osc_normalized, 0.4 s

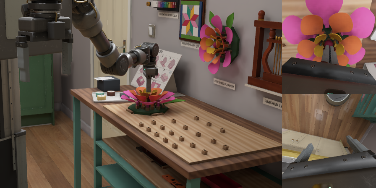R 505 -278 1261, 0 0 -100, 0 100 0, 110. L 23 825 960, 0 0 -100, -70 72 0, 3. Base. Camera 1203 -893 1432, -57 79 -23, 81 59 2

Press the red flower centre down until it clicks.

[0.000, 0.000, 0.000, 0.000, 0.000, 0.000, -1.00, 0.000, 0.001, -0.032, 0.000, 0.000, 0.000, 0.99, 0.000, 0.000, 0.000]
